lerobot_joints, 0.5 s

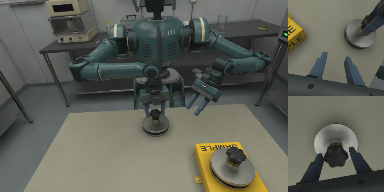R joints 86 24 -86 103 -94 93 -113, 418 -43 86, 1 0 -100, -21 98 0, 58. L joints 52 56 -53 125 -104 65 0, 426 115 102, 30 -56 -77, -88 -48 1, 39. Torso joints 372. Base. Camera 952 -55 552, -82 -5 -57, 0 100 -8
{"right_j1.pos": 85.6, "right_j2.pos": 23.5, "right_j3.pos": -85.5, "right_j4.pos": 103.3, "right_j5.pos": -93.9, "right_j6.pos": 93.4, "right_j7.pos": -112.5, "right_grip.pos": 53, "left_j1.pos": 51.9, "left_j2.pos": 55.8, "left_j3.pos": -53.0, "left_j4.pos": 125.4, "left_j5.pos": -104.0, "left_j6.pos": 65.3, "left_j7.pos": -0.2, "left_grip.pos": 36, "t1.pos": 372.4, "forward.pos": 0.0, "left.pos": 0.0, "turn_left.pos": 0.0}

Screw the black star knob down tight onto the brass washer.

{"right_j1.pos": 85.5, "right_j2.pos": 23.5, "right_j3.pos": -85.4, "right_j4.pos": 103.1, "right_j5.pos": -93.7, "right_j6.pos": 93.6, "right_j7.pos": -115.3, "right_grip.pos": 30, "left_j1.pos": 51.9, "left_j2.pos": 55.8, "left_j3.pos": -53.0, "left_j4.pos": 125.3, "left_j5.pos": -104.0, "left_j6.pos": 65.3, "left_j7.pos": -0.2, "left_grip.pos": 36, "t1.pos": 372.4, "forward.pos": -0.1, "left.pos": -0.1, "turn_left.pos": 0.0}
